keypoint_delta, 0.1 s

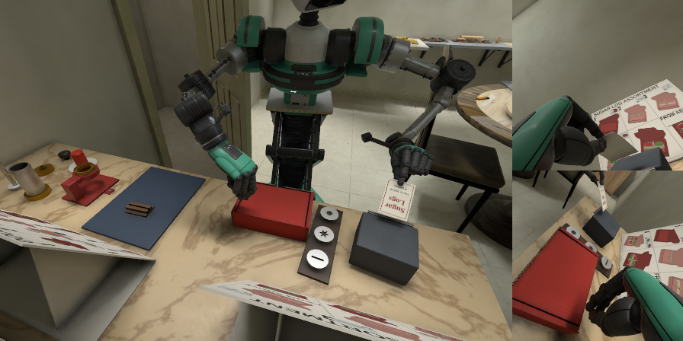R -40 397 431, -5 100 -8, 91 1 -41, 0, tips 15 44 124, 24 51 126, 7 53 125, -10 41 61, -22 40 55. L 342 368 436, -42 40 -81, 2 90 43, 0, tips 15 -44 123, 16 -54 125, 7 -45 62, -10 -42 56, -22 -41 51. Base. Camera 512, 0 61 80, 100 0 0

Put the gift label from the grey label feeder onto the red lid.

R500500500496501501504501498t500502499i499498499m500499500r500500500l500501500 L501495501499503502499495498t501488496i502512495m500500500r500498499l500499500 B500500500
